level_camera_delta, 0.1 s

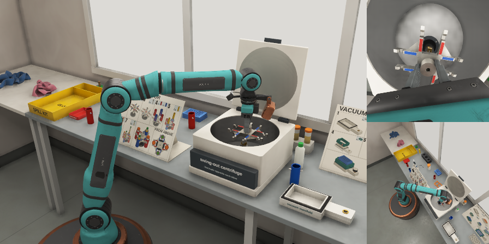R 256 755 1476, 0 100 0, 26 0 96, 35. Base. Camera 1773, -1 44 90, 100 3 0

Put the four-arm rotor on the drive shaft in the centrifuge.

R487526512500500500490 B500500500
